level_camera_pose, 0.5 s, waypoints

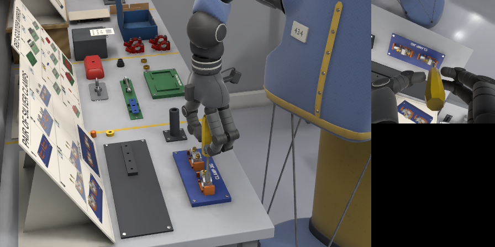R 35 677 1112, 1 100 0, 52 0 -86, 29, tips 0 -27 158, 15 25 160, -15 25 160. Base. Camera 813, -1 49 87, 100 2 0
R509669528501600500552500414029t500500500i500500500m500500500 B500500500

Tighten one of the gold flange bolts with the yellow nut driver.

R508669527500600500599500490029t500501500i500501500
